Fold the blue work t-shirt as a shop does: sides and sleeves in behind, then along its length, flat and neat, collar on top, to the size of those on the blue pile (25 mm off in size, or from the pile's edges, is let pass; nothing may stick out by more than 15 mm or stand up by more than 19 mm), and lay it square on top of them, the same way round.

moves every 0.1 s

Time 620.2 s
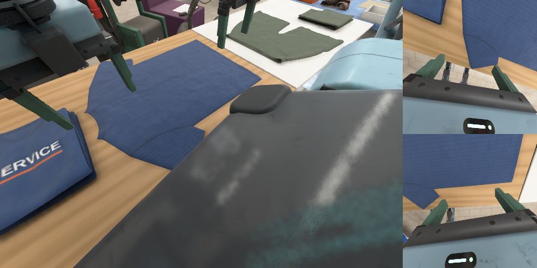C558 R525550363500600499567501574110e596504335 L457547295500600500567500574110e415504231 E452559

hold
E508497
E530489
E562478
E595467
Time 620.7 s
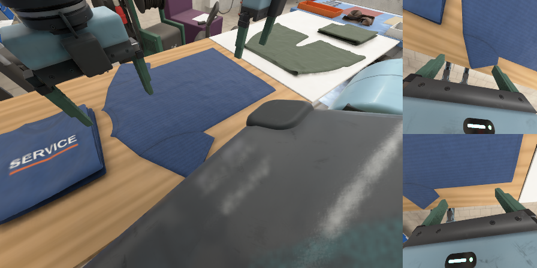C555 R545550357500600499578501563110e610505318 L466547300500600500577501563110e415505243 E461556

E623457
E642451
E648448
E643450
E625456
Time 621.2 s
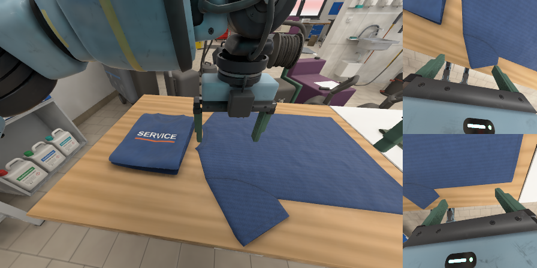C540 R617555291499600500600501494110e639510218 L520552302499600500600501494110e444509295 E504541

E598465
E563478
hold
hold
hold
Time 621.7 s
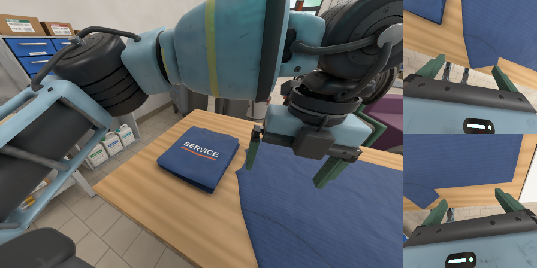C535 R629557256499600500594501466110e630512180 L540554293500600500594501467110e465511307 E520535

hold
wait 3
E489503
E464511
E431521
E398531
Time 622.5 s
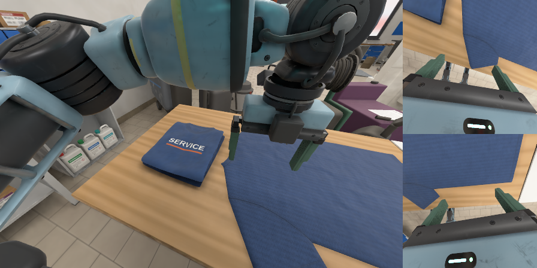C538 R623556278499600500599501483110e637511203 L528553299500600500599501483110e452510300 E510538

E375539
E364542
E369541
E388534
E419525
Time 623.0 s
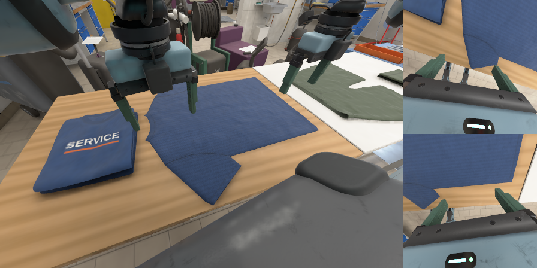C549 R567552346500600499588501548110e624507296 L479549303500600500588501548110e419506257 E471550

hold
hold
hold
hold
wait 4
B497497499
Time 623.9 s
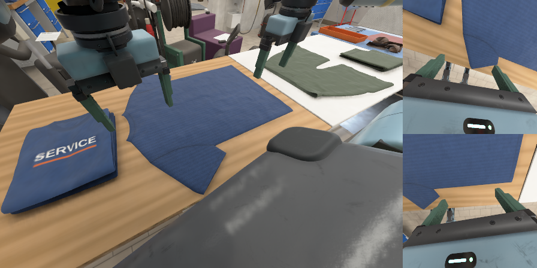C551 R554552353500600499582501557110e616506309 L471549301500600500582501557110e416506248 E465552

B492492498
B488487496
B484484495
B480480494
B476476493
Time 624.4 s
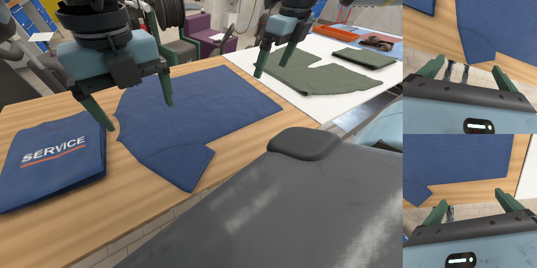C551 R554552353500600499582501557110e617506309 L472549301500600500582500557110e417506248 E465552

B473473491
B470470490
B468467490
B466465490
B464464489
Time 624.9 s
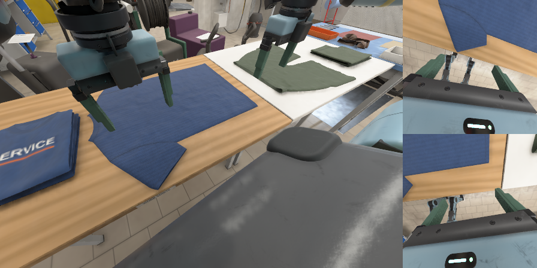C551 R554552353500600499582501557110e616506309 L471549301500600500582500557110e416506248 E465552

B463463489
B463463489
B463463489
B464464488
B465465489
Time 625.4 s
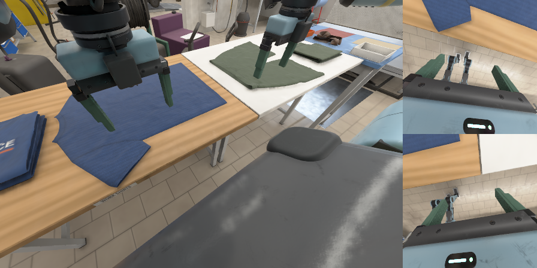C551 R554552353500600499582501557110e616506309 L471549301500600500582501557110e416506248 E465552

B466466490
B468468490
B471471491
B475474492
B478477493
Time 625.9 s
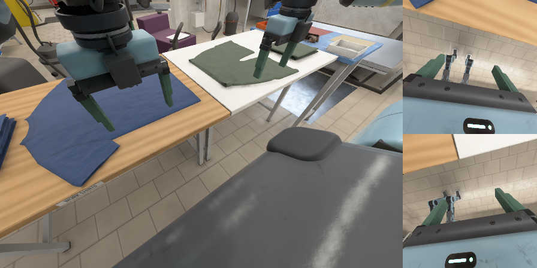C551 R554552353500600499582501557110e616506309 L471549301499600500582501557110e416506248 E465552

B482481494
B485486496
B489490497
B494494498
hold
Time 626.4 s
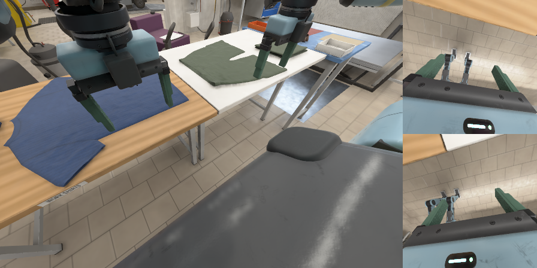C551 R554552353500600499582501557110e616506309 L471548301499600500582501557110e416506249 E465552

hold
hold
hold
hold
hold
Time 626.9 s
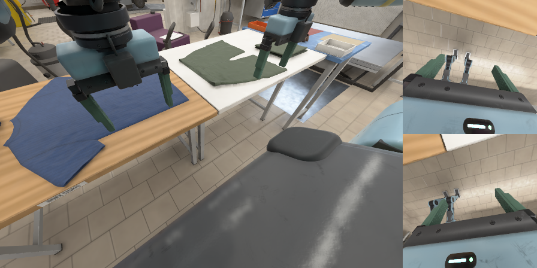C551 R554552353500600499582501557110e616506309 L471549301500600500582501557110e416506248 E465552

hold
hold
E512496
E538489
E571480
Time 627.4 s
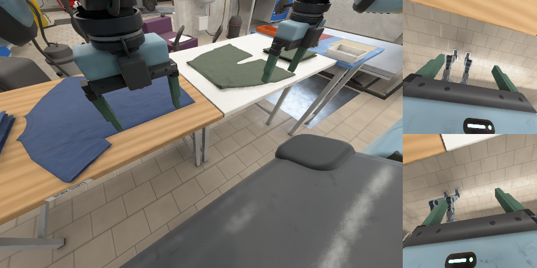C550 R564552347500600499587501550110e622507299 L477549303500600500586501550110e418506255 E470551

E598472
E608469
E599472
E570480
hold
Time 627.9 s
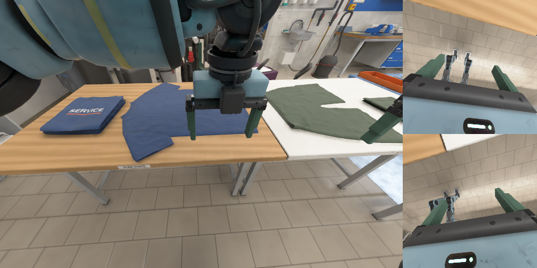C542 R611555302499600499600501503110e639509232 L513552304499600500600501504110e438509290 E498543

hold
hold
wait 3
L499500501500500500460
L492501503500500500460
L484501506500500500460
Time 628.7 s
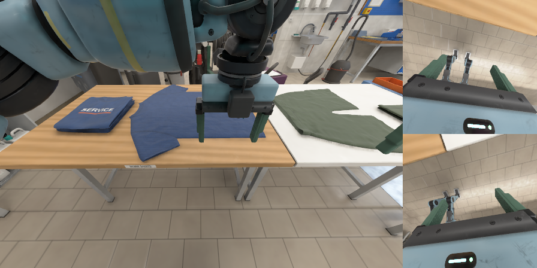C541 R613555299499600500600501500110e639510228 L514552304499600500600501501095e439509292 E500542

L479502508500500500460
L477503509500500500462
L475505509
L474505510
L472506512
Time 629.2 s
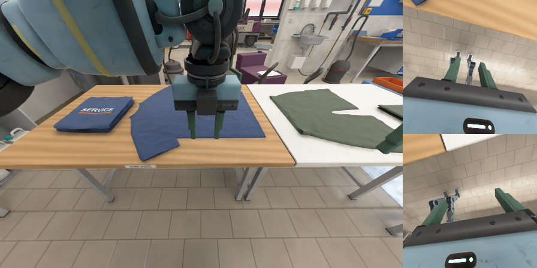C541 R613555299499600500600501500110e639510228 L502554309500600500600500500042e427512292 E500542

L471508512
L470510512e474506497
L470510513
L470511514
L469514514
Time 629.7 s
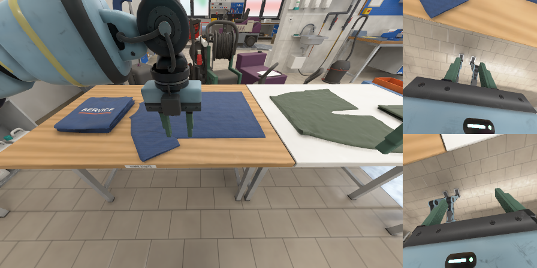C541 R613555299499600500600501500110e639510228 L486559316500600500600500500042e413517291 E500542

L470515514
L471515514
L472515514
L472516514
L473517514e482508493
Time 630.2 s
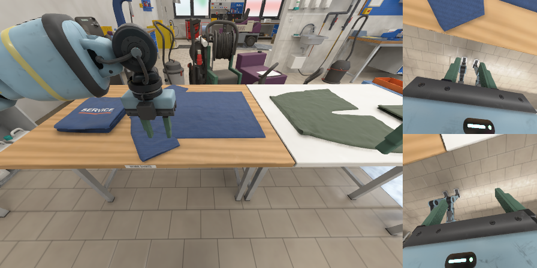C541 R613555299499600500600501500110e639510228 L470567323500600500600500500042e402524288 E500542

L474517514
L476517514
L478519513
L480521512
L481522512
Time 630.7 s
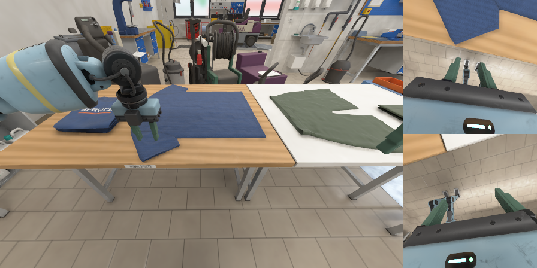C541 R613555299499600500600501500110e639509227 L457577331500600500600500500042e395529285 E500542

L482523511
L484522511
L486521510
L487519509
L489518508
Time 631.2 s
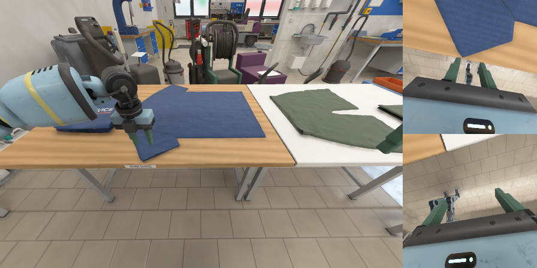C541 R613555299499600500600501500110e639509227 L449589336500600500600500500042e391535284 E500542

L491515507
L495509504
hold
hold
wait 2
R502500500
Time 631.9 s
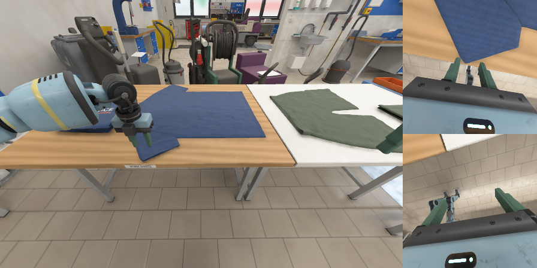C541 R613555299499600500600501500110e639509228 L446593338500600500600500500042e391537284 E500542

R504501500501501501500
R507502501501502502500
R510503501502503503500e504508495
R512504501502503504500e506511492
R514505501503503505500e507515492
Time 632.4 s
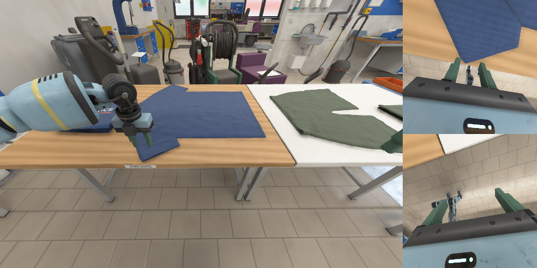C541 R617556299495600502600505496110e641514225 L446593338500600500600500500042e391537284 E500542

R516508501503504505500e507518492
R517510502503504506500e507521493
R517512503503504506500e507523495
R516515504503504507500e507526495
R515518506503504508500e507531496
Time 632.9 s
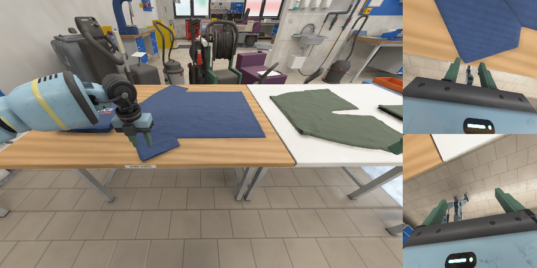C541 R626562301484598509598517490110e645526222 L446593338500600500600500500042e391537284 E500542

R512521508503503509500e505532500
R509524510503502509500e504535503 Le500497500
R505527513503501509500e503537506
R499527517503499509500e500537512
R493530520503498509500e497538518
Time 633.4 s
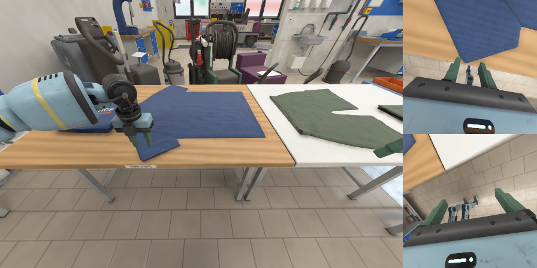C541 R629576307467593514593535489110e647545225 L446593338500600500600500500042e391536284 E500542

R487528526503497508500e494536524
R480529528502495507500e492531527
R473525532503493506500e489527532
R467522535503492505500e485526536
R460518537503490504500e481522541
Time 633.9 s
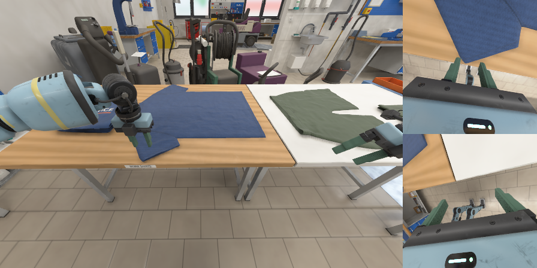C541 R617590323453587514588547501110e641562241 L446593338500600500600500500042e391536284 E500542

R454514537502489503500e478516543
R451511537501490502500e476508544
R450510534499491500500e475501543
R452510529497493499500e475496540
R456510524495496497500e475494536
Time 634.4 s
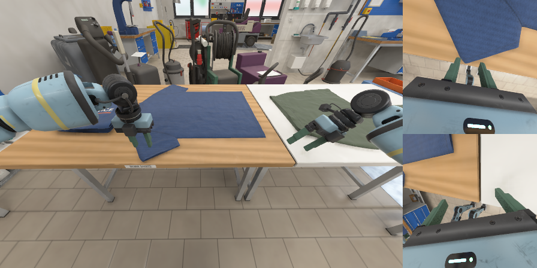C541 R590596342449586504585549516110e628566264 L446593338500600500600500500042e391536284 E500542

R462510520493499496500e476490531
R466508517493500495500e476487529
R470505516495500493500e477485526
R474503515496500491500e477483524
R478501515496501491500e476481523
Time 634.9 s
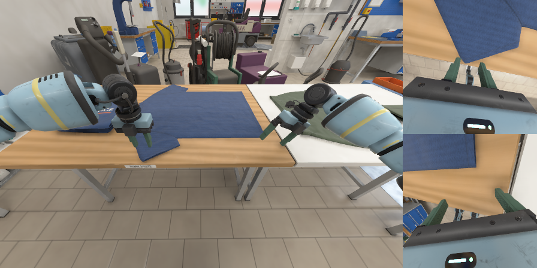C541 R572600351460591494591540512110e615558280 L446593338500600500600500500042e391536284 E500542

R482498515497502491500e477479520
R486496514499502490500e479479517
R490494513500502489500e480479514
R493492513501503489500e481481512
R495490513501503490500e481479511
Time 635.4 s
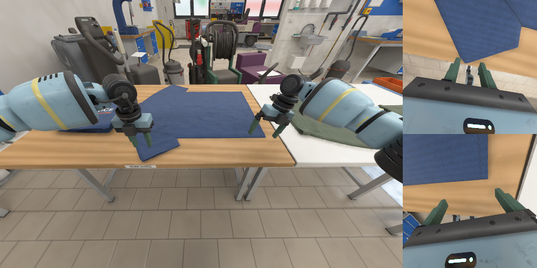C541 R565598359478597493597522508110e603548290 L446593338500600500600500500042e391536284 E500542

R498489512501503491500e483481508
R500489511502503491500e485483507
R500489510503502492500e487485506
R501489509503502493500e489485504
R501489508502502494500
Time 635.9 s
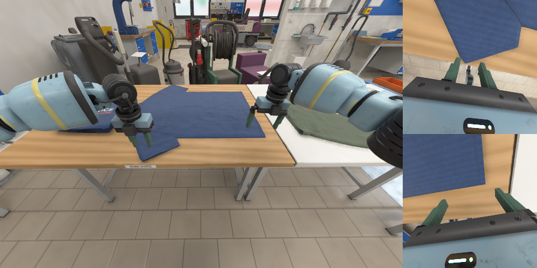C541 R565592365494600498600507503110e595538293 L446593338500600500600500500042e391536284 E500542

R502492506502502495500
R501494505502502496500
R501495503
R500497502500500499500
R500499501500500499500
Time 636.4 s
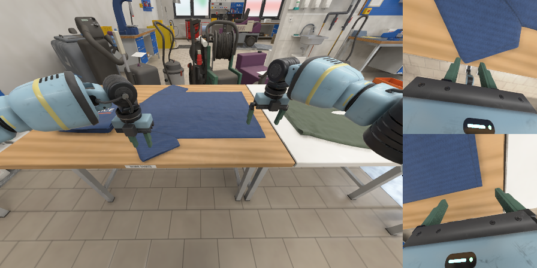C541 R565589367499600500600501501110e592536294 L446594338500600500600500500042e391536284 E500542

R500500500
hold
hold
R501504500500500500460 L500503500
R501509501500500500460e500501500 L500506500
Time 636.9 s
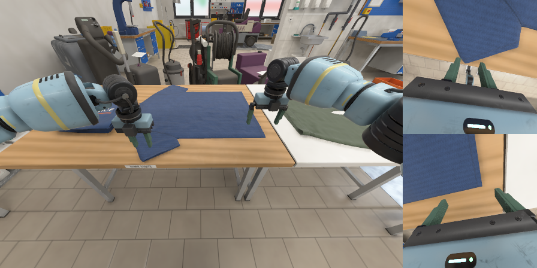C541 R565589367500600500600500501102e592536294 L446594338500600500600500500042e391537284 E500542

R501513501500500500460 L500509500
R501513501500500500460 L500510501
R501515501500500500469 L500511501
R501516501 L501513501
R501517501 L500513501500499500500
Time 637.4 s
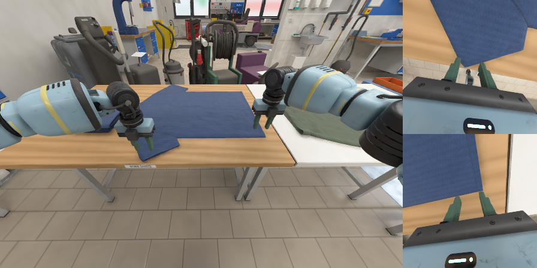C541 R566596368500600500600500501042e592539294 L447599339500600500600500500042e391539285 E500542

R501517501 L500512501
R500516500 L500511501
R500515500 L500510500
R500512500 L500509500
R500510500 L500507500
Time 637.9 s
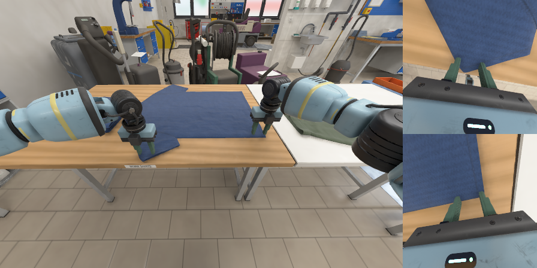C541 R566604368500600500600500501042e591543295 L447605339500600500600500501042e392542285 E500542

R500506500 L500504501
hold
hold
hold
R500501500 L500501500
R500502500 L500502500
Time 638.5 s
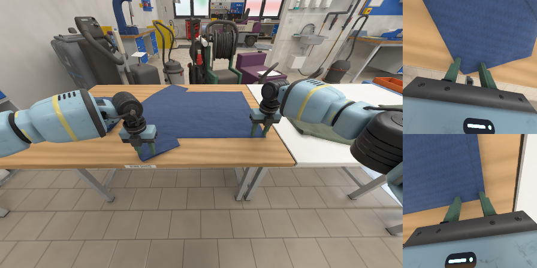C541 R566606368500600500600500501042e591544295 L447606339500600500600500501042e392542285 E500542

R500503500 L500503500
R500503500 L500504500
R500503500 L500504500
R500503500 L500503500
R500504500 L500504500
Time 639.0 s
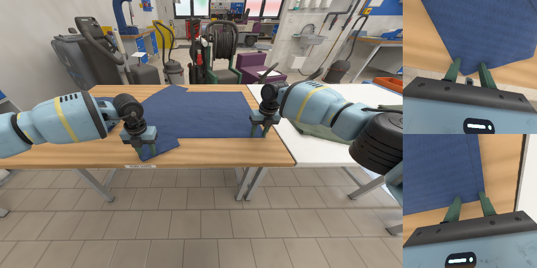C541 R566607368500600500600500501042e591545295 L447607339500600500600500501042e392543285 E500542

R500505500
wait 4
L500503500
R500504500
hold
hold
R499504500500500501497 L500504500500500500497
R498504500
R496504500499500500497 L500503500499500501497
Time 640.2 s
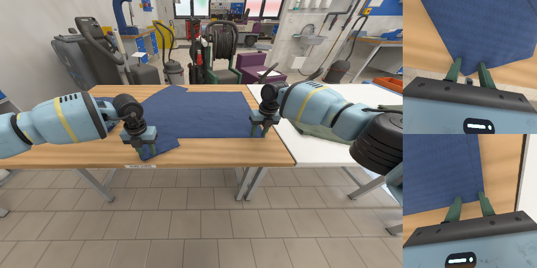C541 R566608368500600501600500501040e591545295 L447607339501600501600499501039e392543285 E500542

R495505500499500500500
R495504500500500501497 L499504500500500500497
R495504500500500501500
R495505500499500500497 L499504500500500501497
R495505500
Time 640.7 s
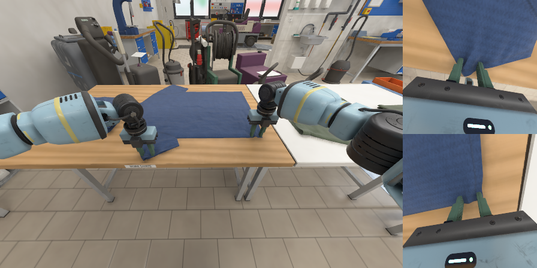C541 R564608368500600501600500501031e590545296 L447607339501600501600499501032e392543285 E500542

R495504500500500501497 L499504500499500501497
R495504500500500501500
R496504500499500500497 L499503499500500500497
hold
R498505499500500501497 L499504500499500501497
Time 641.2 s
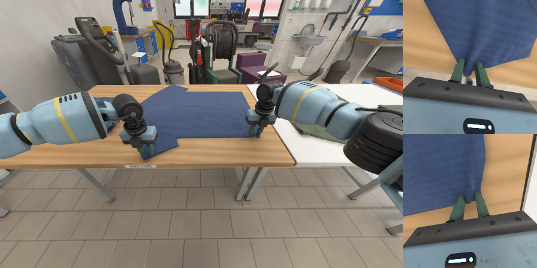C541 R562608368500600500600500500025e589545296 L447607339501600501600499501026e392543285 E500542

R499504499500500501500 L499504500499500501500
R500504500499500500497 L499504500500500501497
hold
R499505500500500500497 L499504500499500500497
hold
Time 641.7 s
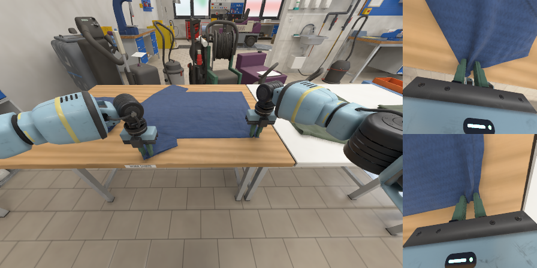C541 R562608368500600501600500500017e589545296 L447607339501600500600499501019e392543285 E500542

R500504500499500501497 L499503500500500501497
L499503500500500501500
R500505500500499500497 L499503500500500501497
hold
R500505500499500500497 L499504500499500500497
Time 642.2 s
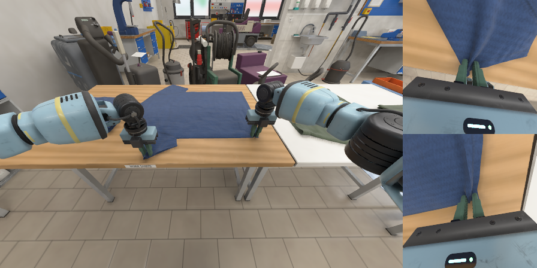C541 R562608368500600501600500501012e589545296 L447607339500600501600500501013e392543285 E500542

hold
R499505500499500500497 L499503500500500500497
L499503500500500501500
L499503500500500501497
hold
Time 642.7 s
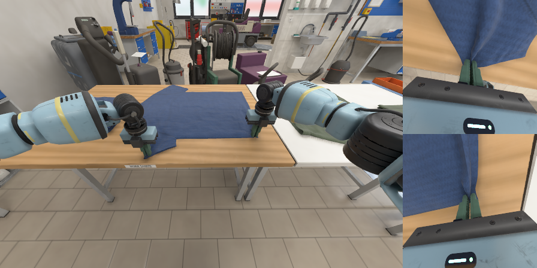C541 R562608368500600500600500500005e589545296 L447607339500600501600500501004e392543285 E500542

hold
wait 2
R500505499500500500497
hold
R500505500
R500504499 L499503499
